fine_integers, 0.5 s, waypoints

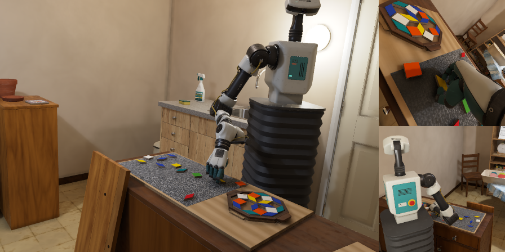R 333 -387 12, 0 0 -100, 91 -41 0, 10, tips 17 28 106, 18 63 107, 7 43 73, -10 40 64, -21 39 58. Base. Camera 1486 -641 496, -97 10 -21, 8 99 7
33345,-38726,1230,26299,17106,24,1038,1729,2786,10571,1815,6320,10710,654,4328,7271,-958,4000,6439,-2117,3892,5831,0,0,0

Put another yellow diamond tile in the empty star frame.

33345,-38726,3730,26299,17106,29,0,1829,3386,10371,1915,5720,10510,655,4334,6675,-950,3998,5867,-2058,3972,5365,25,2,-4
